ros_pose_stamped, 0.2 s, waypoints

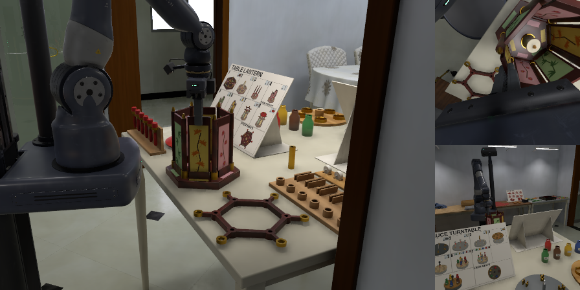R 336 127 196, 1 0 -100, 25 97 1, 5. Base. Camera 216 -892 483, 16 93 -33, 99 -16 1
pose: {position: {x: 0.3362, y: 0.1272, z: 0.1965}, orientation: {x: 0.125, y: 0.992, z: 0.003, w: 0.004}}
gripper: {position: 0.0048}
base: {forward: 0.0000, left: 0.0000, turn_left: 0.000}

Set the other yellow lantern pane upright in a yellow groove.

pose: {position: {x: 0.3361, y: 0.1270, z: 0.1911}, orientation: {x: 0.125, y: 0.992, z: 0.003, w: 0.004}}
gripper: {position: 0.0000}
base: {forward: 0.0001, left: -0.0002, turn_left: 0.000}
